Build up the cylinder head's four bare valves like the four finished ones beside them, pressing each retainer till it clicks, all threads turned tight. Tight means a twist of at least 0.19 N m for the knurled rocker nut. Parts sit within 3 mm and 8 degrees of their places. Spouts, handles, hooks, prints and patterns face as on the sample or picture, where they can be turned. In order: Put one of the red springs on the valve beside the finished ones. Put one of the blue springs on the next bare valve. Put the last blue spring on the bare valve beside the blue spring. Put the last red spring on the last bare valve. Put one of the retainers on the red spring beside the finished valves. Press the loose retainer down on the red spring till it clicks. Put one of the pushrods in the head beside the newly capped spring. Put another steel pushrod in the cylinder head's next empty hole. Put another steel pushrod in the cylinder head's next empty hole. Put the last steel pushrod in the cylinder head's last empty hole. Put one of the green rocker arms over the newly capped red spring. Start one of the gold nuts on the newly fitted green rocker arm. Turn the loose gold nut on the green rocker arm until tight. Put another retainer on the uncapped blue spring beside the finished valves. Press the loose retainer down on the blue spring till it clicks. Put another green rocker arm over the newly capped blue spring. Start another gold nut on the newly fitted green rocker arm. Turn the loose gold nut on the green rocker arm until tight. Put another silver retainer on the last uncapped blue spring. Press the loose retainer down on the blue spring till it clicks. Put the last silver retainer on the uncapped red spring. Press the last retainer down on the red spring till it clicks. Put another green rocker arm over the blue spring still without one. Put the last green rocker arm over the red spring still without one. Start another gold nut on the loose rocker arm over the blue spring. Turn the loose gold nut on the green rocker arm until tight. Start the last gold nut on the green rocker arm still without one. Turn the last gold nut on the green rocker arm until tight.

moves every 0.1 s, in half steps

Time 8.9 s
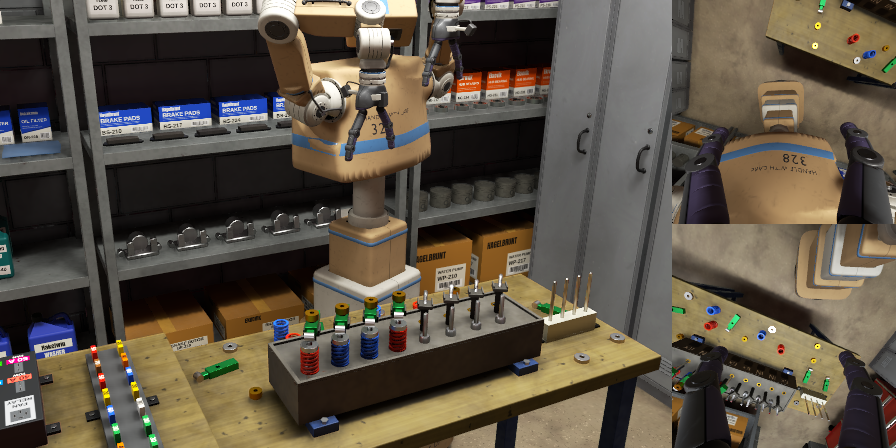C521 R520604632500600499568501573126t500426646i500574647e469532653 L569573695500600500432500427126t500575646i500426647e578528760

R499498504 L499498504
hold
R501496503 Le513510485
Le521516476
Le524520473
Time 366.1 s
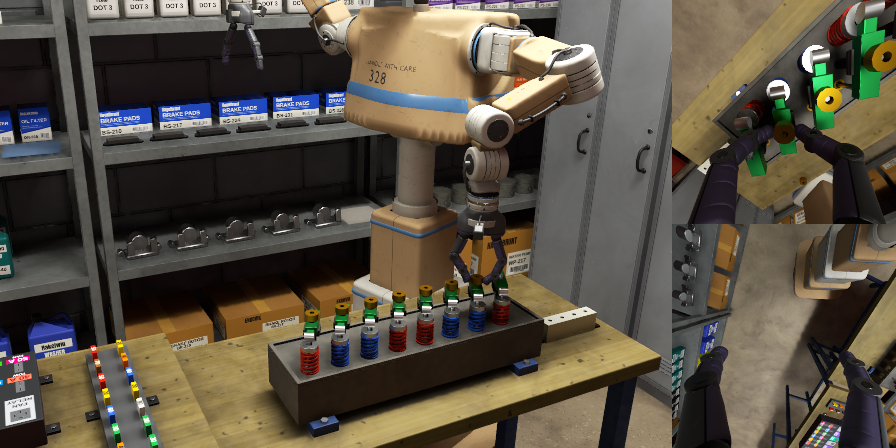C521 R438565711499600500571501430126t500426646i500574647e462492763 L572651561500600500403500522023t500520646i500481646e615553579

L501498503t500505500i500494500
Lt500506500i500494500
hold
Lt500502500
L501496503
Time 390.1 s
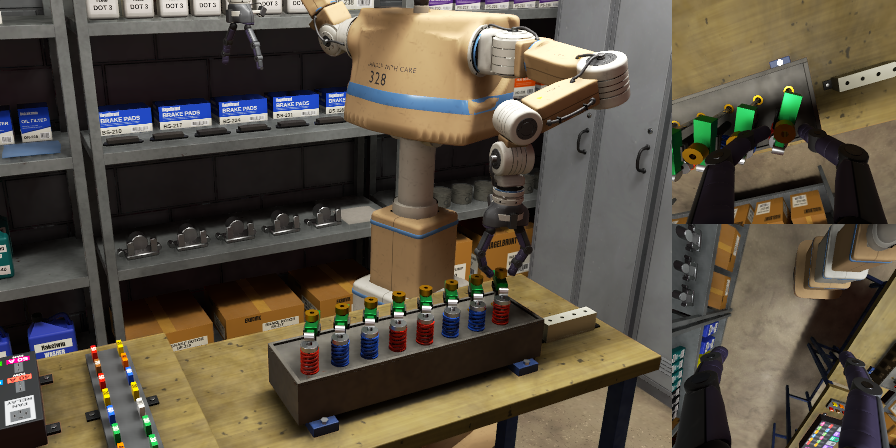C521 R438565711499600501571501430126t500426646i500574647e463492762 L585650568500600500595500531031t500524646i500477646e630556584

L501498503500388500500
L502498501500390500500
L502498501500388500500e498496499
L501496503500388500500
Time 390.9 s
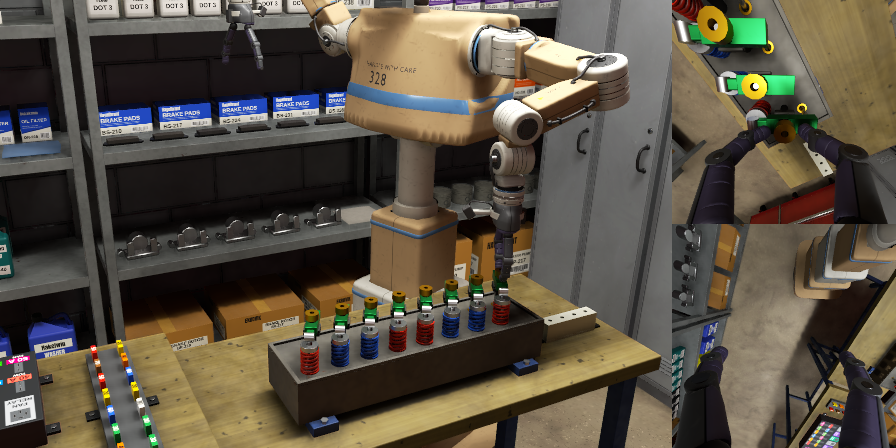C521 R438565711499600500571501430126t500426646i500574647e463492762 L585650567500600500504500600031t500524646i500477646e630557584

L501498503500500500500
hold
Lt500495500i500504500
hold
L499496504497502501500t500495500i500504500
L499496504497504501500t500501500i500504500
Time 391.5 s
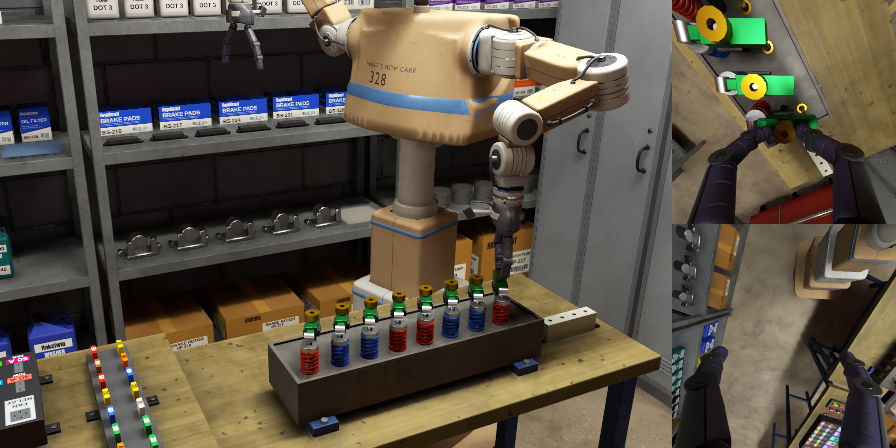C521 R438565711499600501571501430126t500426646i500574647e463492762 L585650568500600500505500600024t500520646i500480646e630557584

L501498503500508500500t500499500i500500501
L502498501500524500500t500493498i500508497
L501496503500546500500t500487496i500516494
L501496503500578500500t500484494i500522491
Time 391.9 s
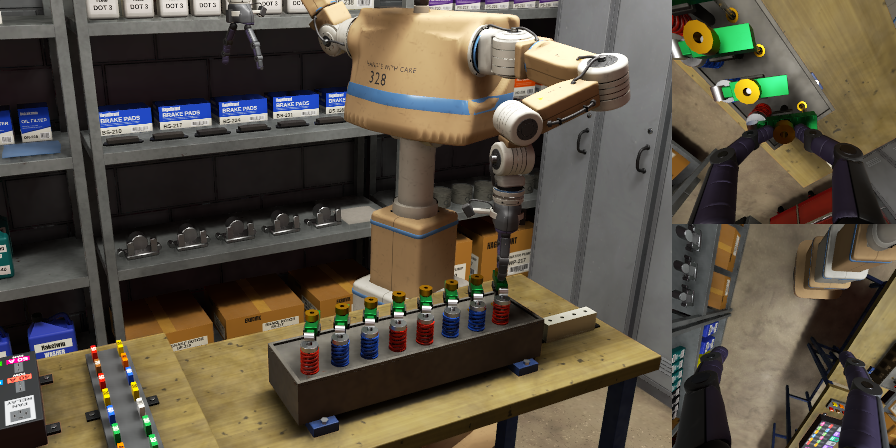C521 R438565711499600501571501430126t500426646i500574647e463492762 L585650568500600500523500597020t500519646i500482646e631557584

L499496502500602500500
L499496502500616500500t500484494i500522491
L501496503500618500500e491494496
L501496503500620500500i500521491
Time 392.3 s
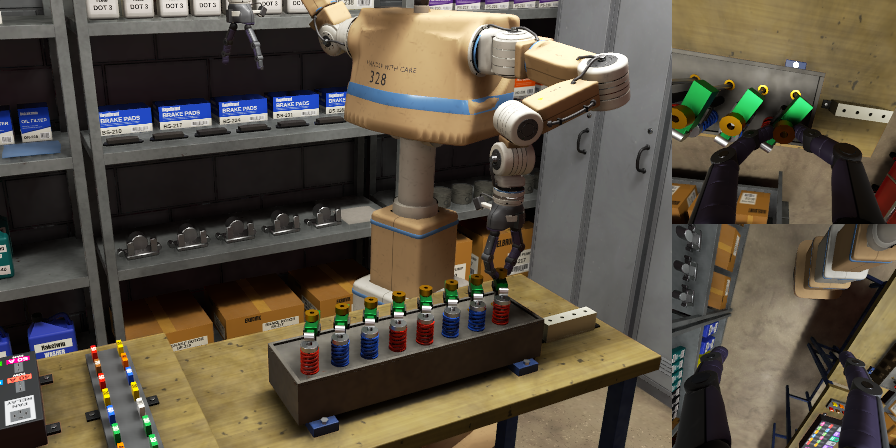C521 R438565711499600501571501430126t500426646i500574647e462492762 L585650568500600500580500560019t500518646i500482646e630557584

L499496502498620499500
L501496503498620499500
L501496503500620500500
L501496503500618500500e493494495
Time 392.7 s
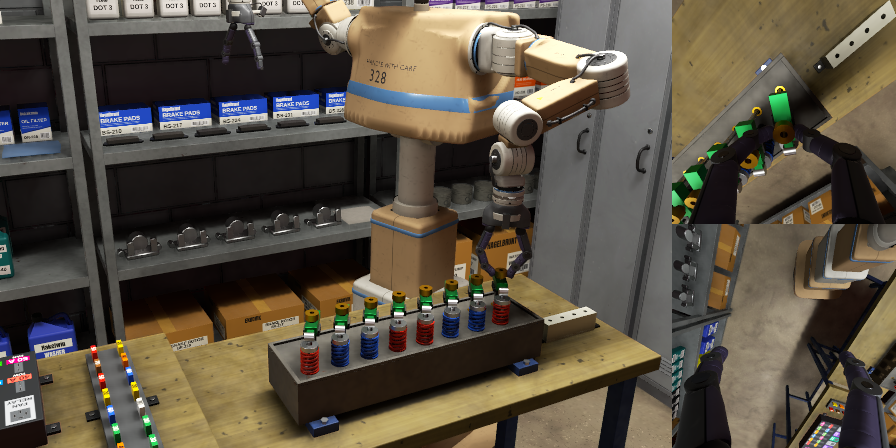C521 R438565711499600501571501430126t500426646i500574647e462492762 L585650568500600500594500467019t500518646i500482646e630556584

L501496503500622500500
L501496503500622500500
L501496503500620500500
L499496504498618499500e493490495
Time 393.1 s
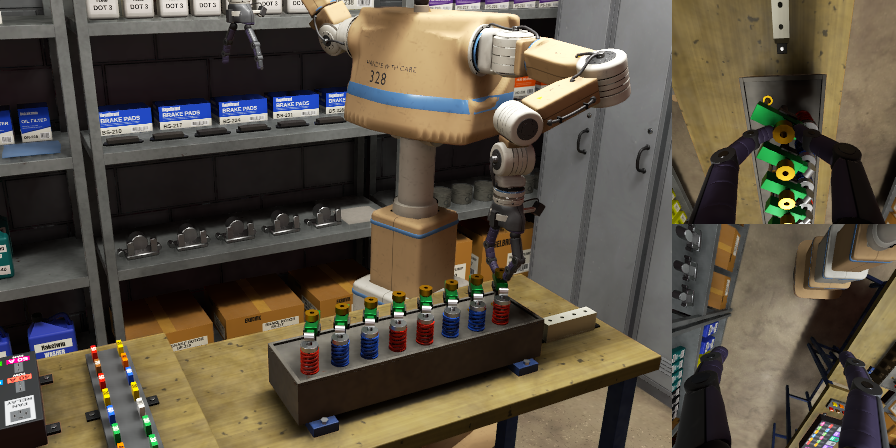C521 R438565711499600500571501430126t500426646i500574647e462492762 L585650568500600500534500406019t500518646i500482646e630555584

L499496504498618499500
L501496503500620500500
L501496503500620500500
L501496503500620500500
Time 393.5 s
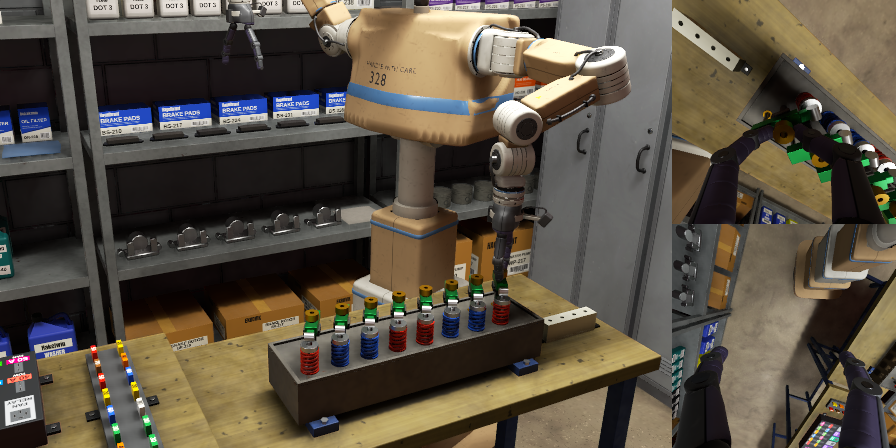C521 R438565711499600501571501430126t500426646i500574647e463493762 L585650568500600500450500414019t500518646i500482646e629554583

L501496503498620499500
L501496503498618499500e494492498
L501496503500620500500
L501496503500620500500
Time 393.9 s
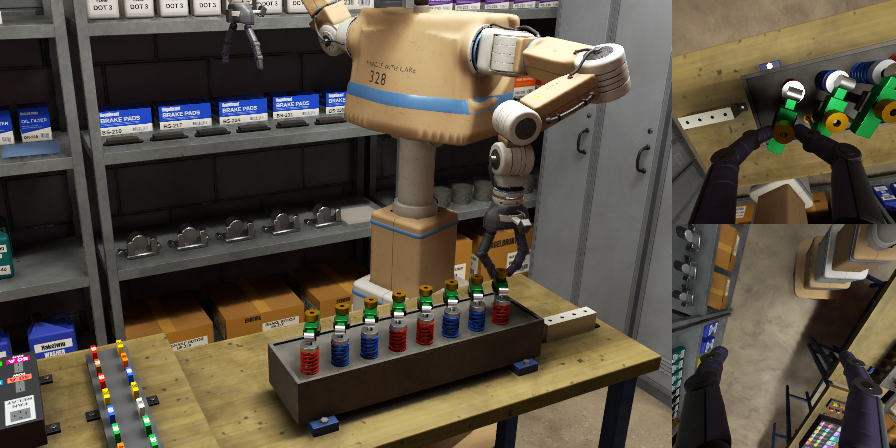C521 R438565711499600501571501430126t500426646i500574647e462492762 L585650568500600500401500484019t500518646i500482646e629553583

L501496503500618500500
L501496503500618500500e494490498
L501496503500616500500
L501496503500594500500
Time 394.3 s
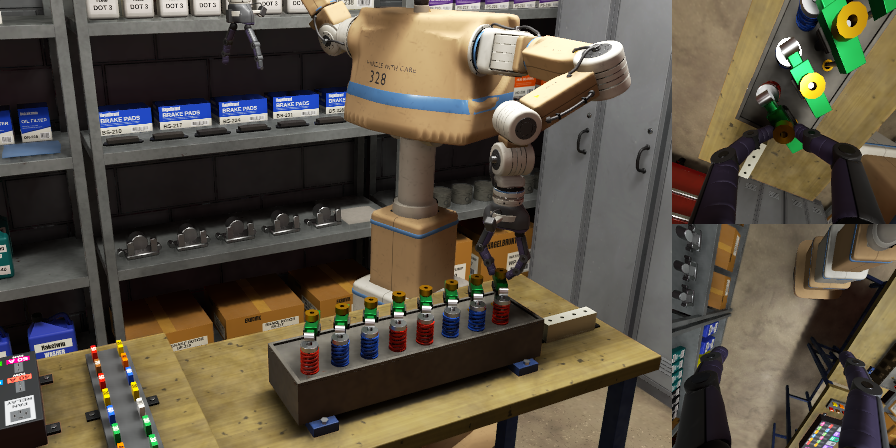C521 R438565711499600501571501430126t500426646i500574647e462492762 L585650568500600500423500564019t500518646i500482646e628552583

L501496503500570500500
L502496501500556500500
L501496503500554500500e489486498
L501496503498540499500e486476495
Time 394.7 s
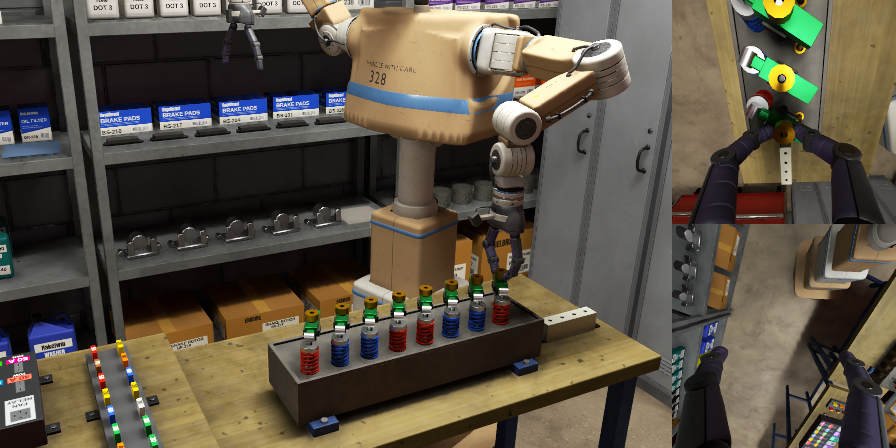C521 R438565711499600501571501430126t500426646i500574647e462492762 L585650568500600500460500592019t500518646i500482646e628550583

hold
L502496501500504500500
hold
hold
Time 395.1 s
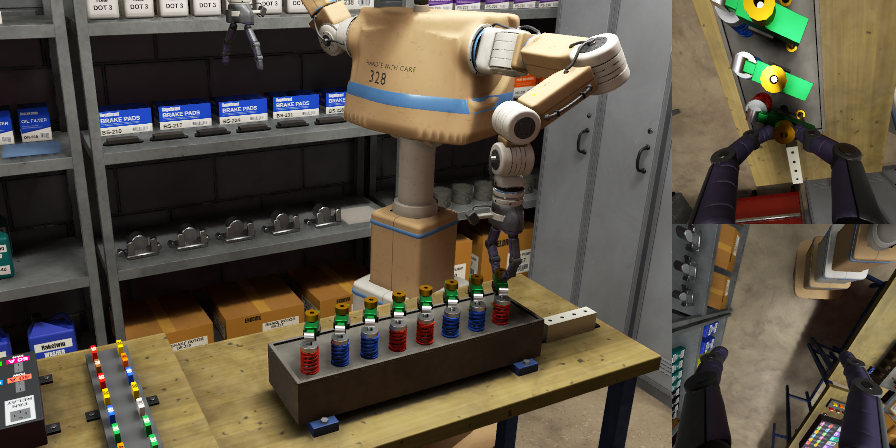C521 R438565711499600500571501430126t500426646i500574647e462492762 L585650568500600500468500595019t500518646i500482646e627549582

Li500520492
Lt500493497i500510497
L501496503500496500500t500501500i500499500
L501496503500482500500t500502500i500498500e503508499
L501496503500464500500t500504500i500496500
Re499500494 L501498503500432500500i500497500e506518502
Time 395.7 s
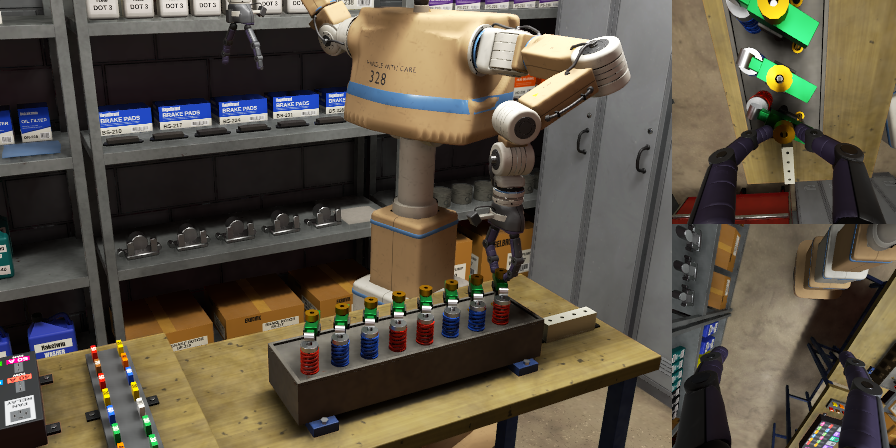C521 R438565711499600501571501430126t500426646i500574647e462492762 L585650568500600500455500589025t500521646i500480646e627550583

L501498503500402500500
L502498501498386499500t500502500
L501496503497384501500t500501500i500499500
L501496503499384502500
